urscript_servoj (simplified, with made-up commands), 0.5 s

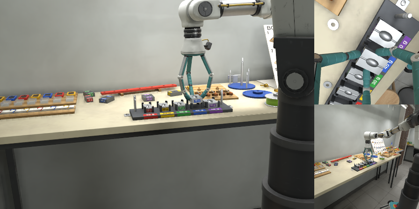R joints 44 61 -63 123 67 -89 -83, 441 -276 48, -4 3 -100, -76 64 5, 35, tips 0 -19 198, 23 13 199, -23 13 199. Torso joints 419. Base. Camera -183 696 342, 61 -75 -27, -78 -63 -3
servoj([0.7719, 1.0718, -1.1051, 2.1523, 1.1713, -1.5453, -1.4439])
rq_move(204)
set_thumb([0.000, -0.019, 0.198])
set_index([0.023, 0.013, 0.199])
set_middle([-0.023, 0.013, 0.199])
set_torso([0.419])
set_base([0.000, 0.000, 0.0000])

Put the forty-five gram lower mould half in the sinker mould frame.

servoj([0.7720, 1.0700, -1.1054, 2.1491, 1.1704, -1.5447, -1.4455])
rq_move(199)
set_thumb([0.000, -0.022, 0.199])
set_index([0.024, 0.014, 0.199])
set_middle([-0.024, 0.014, 0.199])
set_base([0.000, 0.000, 0.0001])
